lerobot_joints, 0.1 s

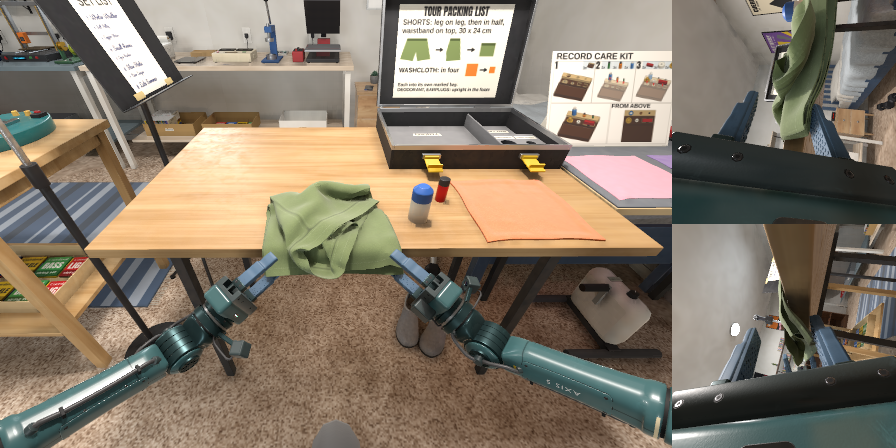R joints 35 47 -72 91 -131 -39 -104, 520 -115 774, 65 71 29, 40 1 -92, 57. L joints 21 44 -53 92 30 34 -91, 513 122 774, 65 -70 30, 41 -1 -91, 57. Torso joints 247. Base. Head 0 38. Camera 116 0 1187, 79 0 -62, 0 -100 0
{"right_j1.pos": 34.7, "right_j2.pos": 47.3, "right_j3.pos": -71.6, "right_j4.pos": 90.9, "right_j5.pos": -131.1, "right_j6.pos": -39.3, "right_j7.pos": -103.5, "right_grip.pos": 52, "left_j1.pos": 21.1, "left_j2.pos": 44.0, "left_j3.pos": -52.7, "left_j4.pos": 92.0, "left_j5.pos": 29.6, "left_j6.pos": 34.2, "left_j7.pos": -91.5, "left_grip.pos": 52, "t1.pos": 246.7, "forward.pos": 0.0, "left.pos": 0.0, "turn_left.pos": 0.0, "pan.pos": 0.0, "tilt.pos": 38.0}

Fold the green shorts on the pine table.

{"right_j1.pos": 34.7, "right_j2.pos": 50.1, "right_j3.pos": -69.6, "right_j4.pos": 97.1, "right_j5.pos": -125.7, "right_j6.pos": -30.8, "right_j7.pos": -102.9, "right_grip.pos": 52, "left_j1.pos": 20.9, "left_j2.pos": 46.7, "left_j3.pos": -51.3, "left_j4.pos": 98.1, "left_j5.pos": 33.3, "left_j6.pos": 25.4, "left_j7.pos": -88.8, "left_grip.pos": 52, "t1.pos": 246.7, "forward.pos": 0.2, "left.pos": -0.1, "turn_left.pos": 0.0, "pan.pos": 0.1, "tilt.pos": 37.9}
